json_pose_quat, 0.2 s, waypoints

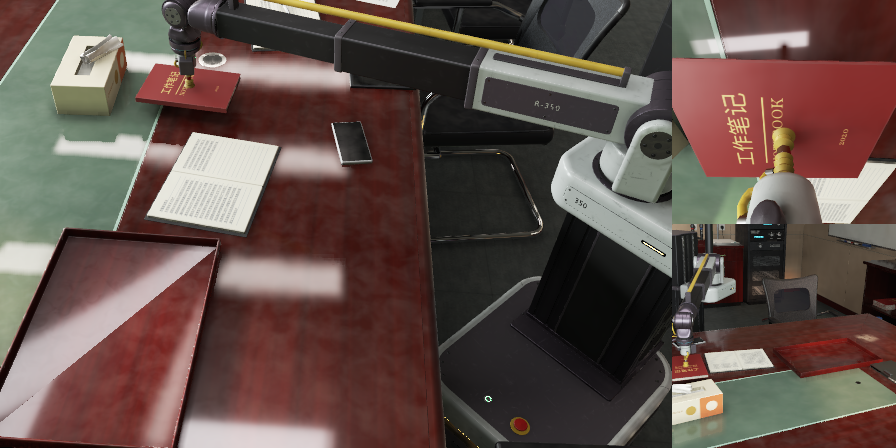R 454 -893 62, 0 0 -100, -82 58 0, 0. Camera 1190 331 1000, -51 -50 -70, -74 68 6
{"arm": {"position": [0.454, -0.893, 0.062], "rotation": [0.001, 0.460, -0.888, 0.000], "gripper": 0.000}}

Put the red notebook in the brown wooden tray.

{"arm": {"position": [0.471, -0.876, 0.066]}}
